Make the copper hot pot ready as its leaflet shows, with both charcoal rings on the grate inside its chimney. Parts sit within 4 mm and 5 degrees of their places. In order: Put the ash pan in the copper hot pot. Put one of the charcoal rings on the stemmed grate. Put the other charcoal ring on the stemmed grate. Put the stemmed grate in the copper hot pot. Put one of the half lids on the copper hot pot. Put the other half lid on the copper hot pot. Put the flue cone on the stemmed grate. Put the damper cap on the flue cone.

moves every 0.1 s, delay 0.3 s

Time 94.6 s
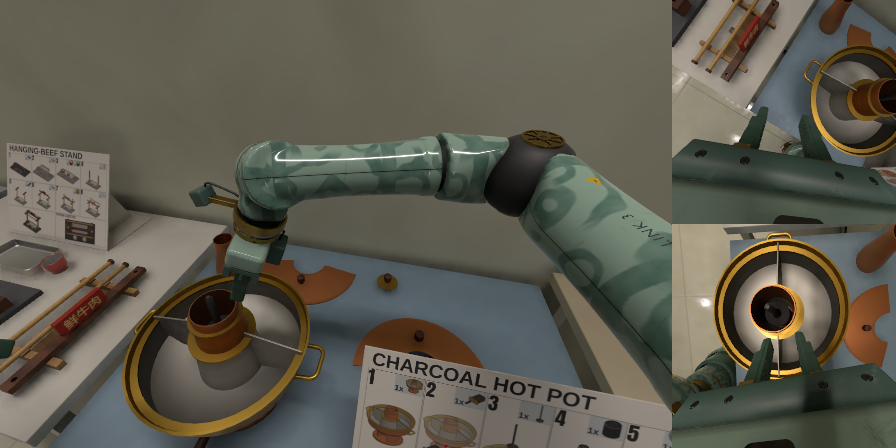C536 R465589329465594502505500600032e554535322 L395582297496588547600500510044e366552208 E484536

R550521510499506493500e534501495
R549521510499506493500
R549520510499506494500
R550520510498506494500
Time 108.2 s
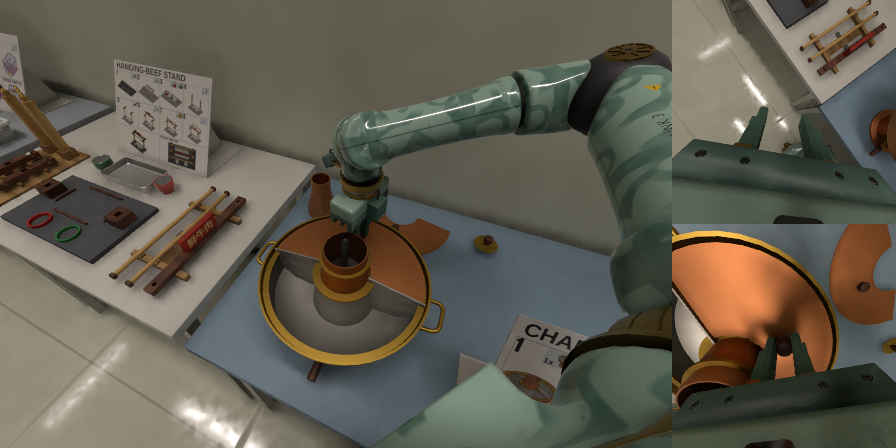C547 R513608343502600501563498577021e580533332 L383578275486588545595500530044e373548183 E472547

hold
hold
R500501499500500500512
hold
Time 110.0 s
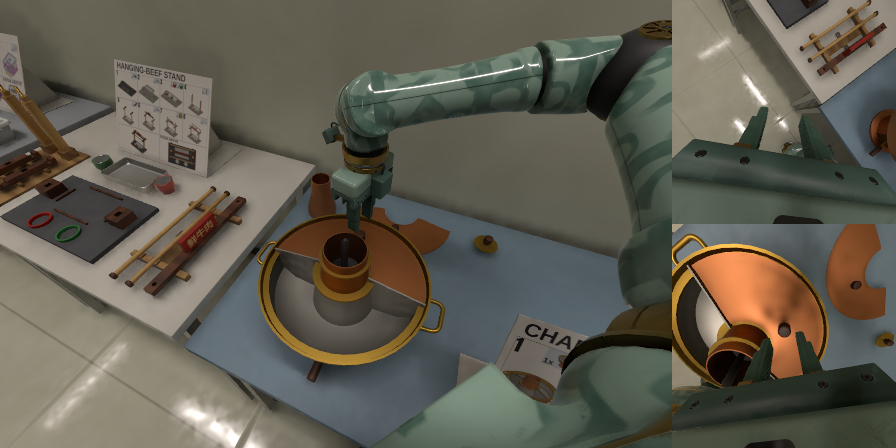C547 R513595343501600499563500577033e582527331 L383578275486588545595500530044e373548183 E472547

hold
hold
hold
R502501502
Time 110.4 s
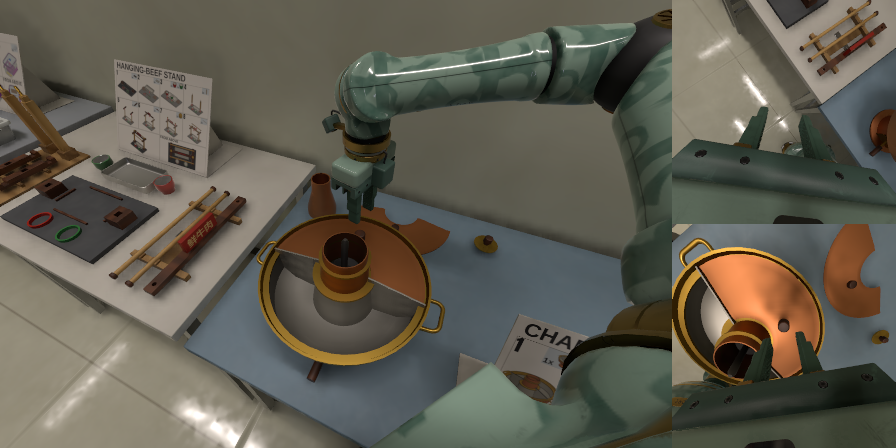C547 R513591343501600499563500577033e582525330 L383578275486588545595500530044e373548183 E472547

R505503506
R512508514
R519514523501500500500
R524518531e513510496
R528520536501500500513e512511496
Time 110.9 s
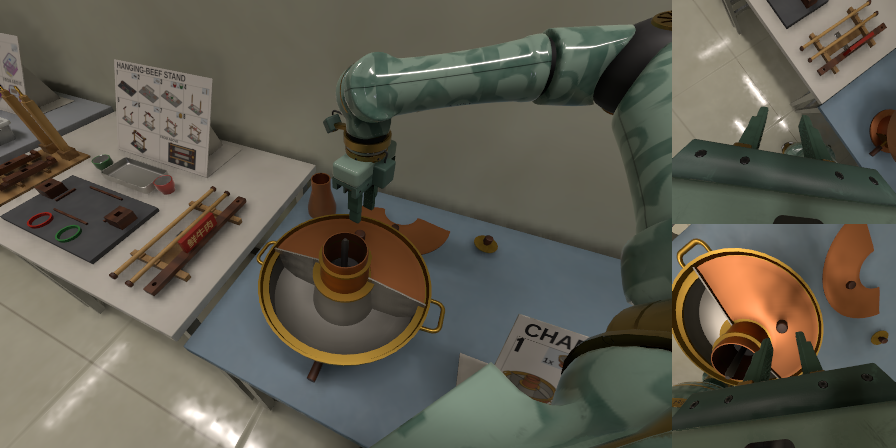C547 R514592344501600498563501577033e583526330 L383578275486588545595500530044e373548183 E472547

R528521537e509512497
R529522538
R528523538501499501500
R528525537
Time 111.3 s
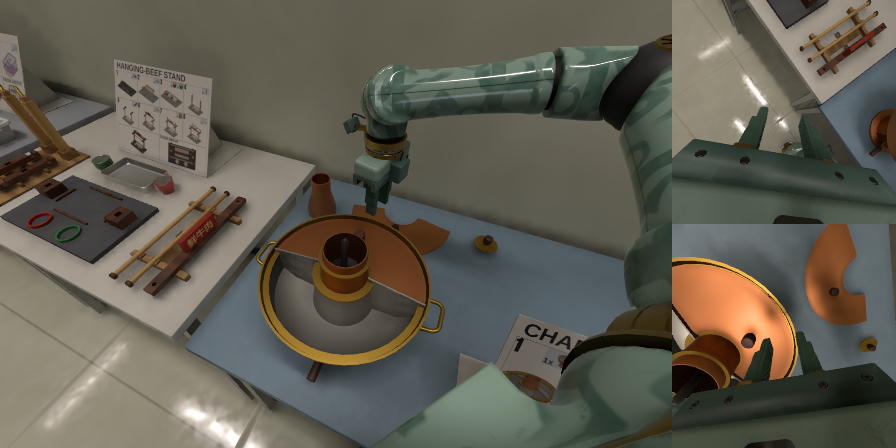C547 R524600357501600499563500577038e588530329 L383578275486588545595500530044e373548183 E472547

R526527533
R522527528
R515522520
R509516513
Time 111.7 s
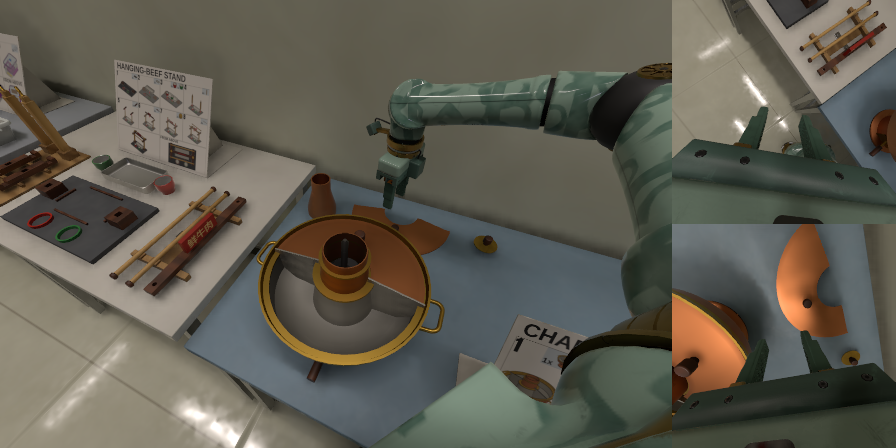C547 R536610374500600499563501578046e589537329 L383578275486588545595500530044e373548183 E472547

R504508506
hold
R499500500
hold
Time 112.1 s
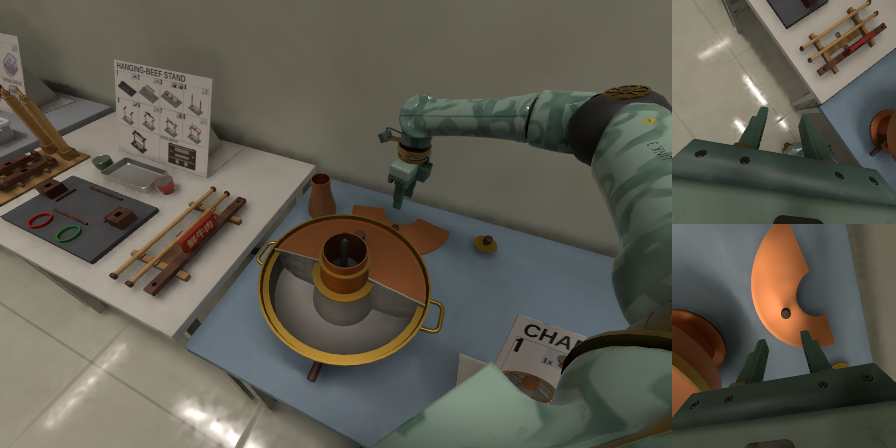C547 R544621384500600499563500578046e586543330 L383578275486588545595500530044e373548183 E472547

hold
hold
hold
R500502500
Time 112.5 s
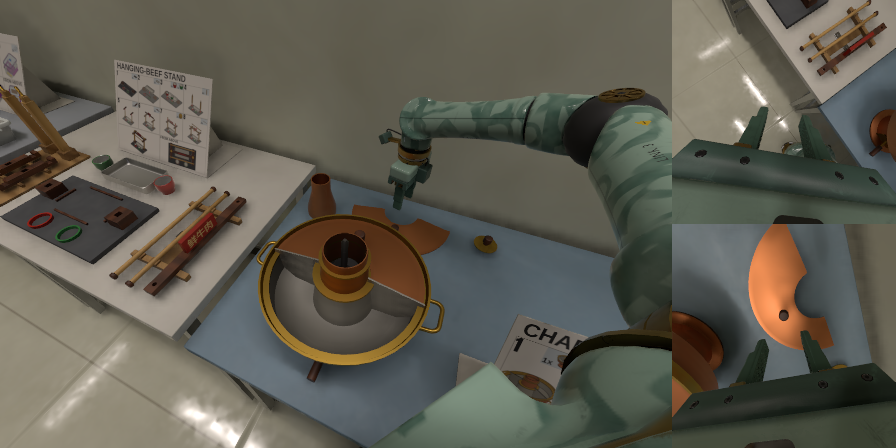C547 R544621384500600500563500578046e586543330 L383578275486588545595500530044e373548183 E472547

R500506500500499500500
R500516500
R499526501
R498535502
R498540503500500501500
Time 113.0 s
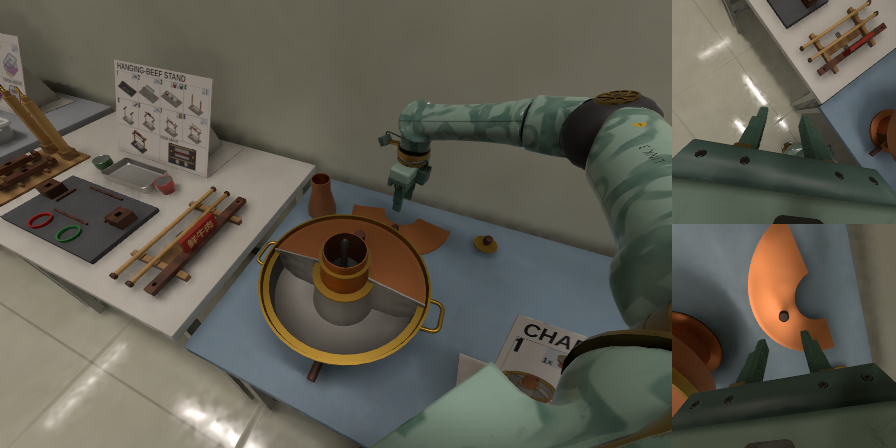C547 R544624384500600500562500579046e585544330 L383578275486588545595500530044e373548183 E472547

R499538502e484519502
R499532501e486516502
R500523500e490513501
R500517500
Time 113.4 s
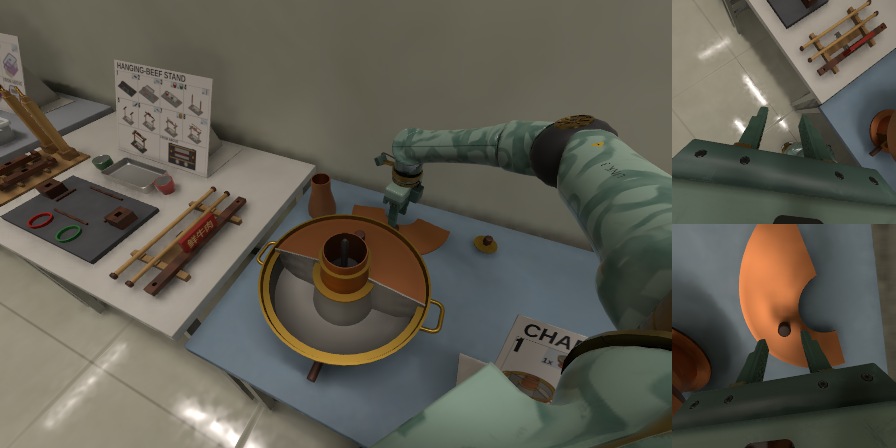C547 R543640385500600499562501578046e580552331 L383578275486588545595500530044e373548183 E472547

R500509500
R500504499
R500501500
hold
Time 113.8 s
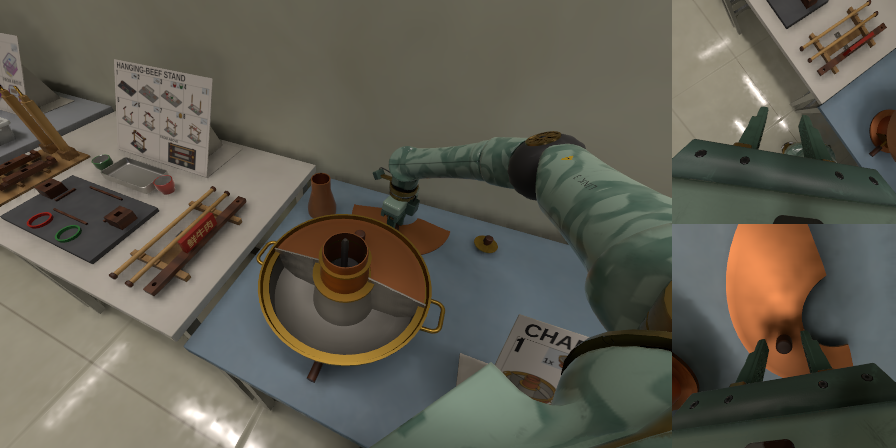C547 R543649385500600500562501579046e574558331 L383578275486588545595500530044e373548183 E472547

hold
R501499499500500500460
R501499500500500500460
R500500500500500500466
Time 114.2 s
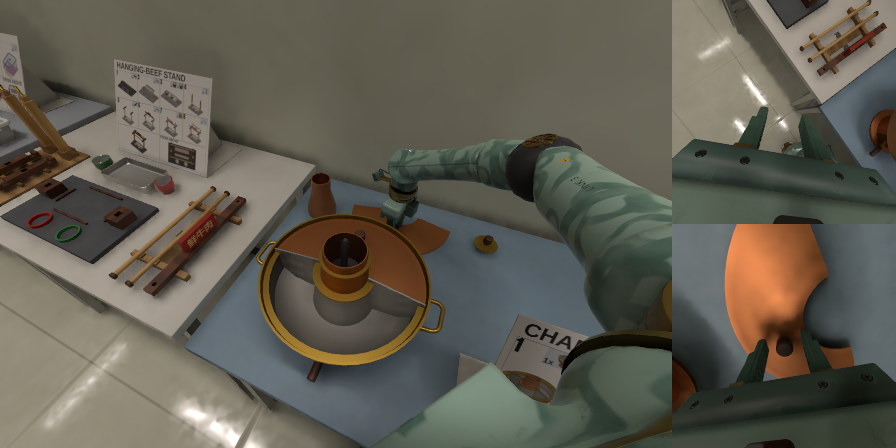C547 R543650386500600500562500579046e574558331 L383578275486588545595500530044e373548183 E472547

hold
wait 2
R500498499
R500494500
R501485501
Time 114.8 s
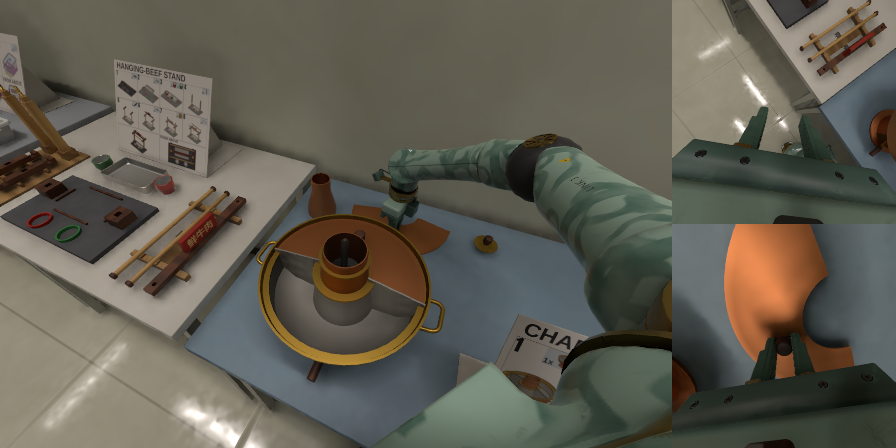C547 R543650386500600500562500579021e574558331 L383578275486588545595500530044e373548183 E472547

R501475500
R500464501
R501455502
R500450500
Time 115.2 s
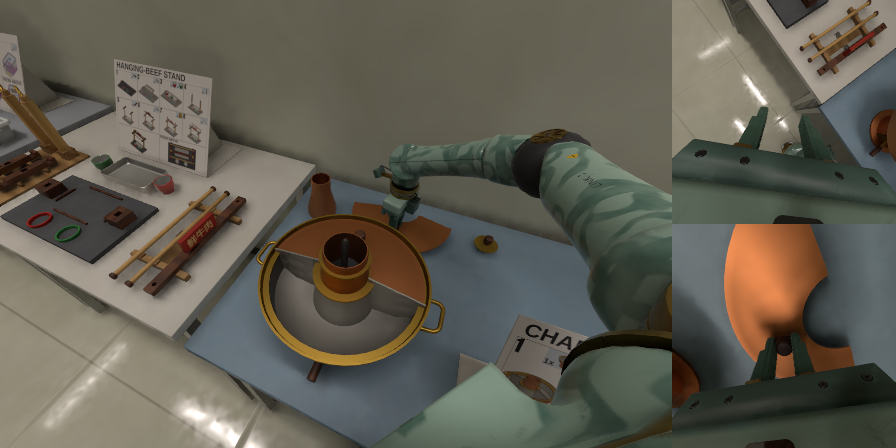C547 R543646385500600500562500579021e575557331 L383578275486588545595500530044e373548183 E472547

R499448498e514473498
R497447495500500499500e512473497
R496450492e511476496
R495454491500500500500
